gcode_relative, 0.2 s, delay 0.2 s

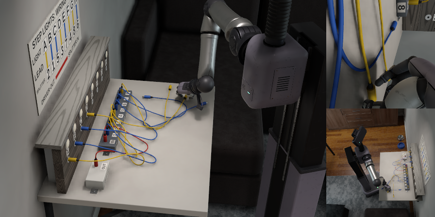R 177 -455 14, -32 -53 -79, 82 -57 5, 16, tips 12 20 104, 13 59 105, 5 37 62, -8 34 55. Base. Camera 782 1289 1213, -23 -79 -57, -96 27 2

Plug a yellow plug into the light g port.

G4 P0
